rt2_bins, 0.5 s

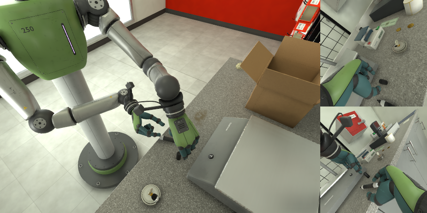R 558 193 34, 78 58 -22, 60 -80 0, 21, tips 15 22 124, 15 72 125, 6 43 75, -10 40 66, -21 39 60. L 689 188 68, 3 11 -99, -97 25 0, 23, tips 15 -20 124, 15 -73 125, 6 -43 74, -9 -40 66, -22 -39 60. Camera 885 -30 597, -55 39 -74, 59 81 -2

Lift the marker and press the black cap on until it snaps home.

0 141 121 125 128 128 117 200 128 128 128 128 128 128 128 128 128 128 128 128 128 128 128 125 126 111 128 128 128 196 128 128 128 128 128 128 128 128 128 128 128 128 128 128 128
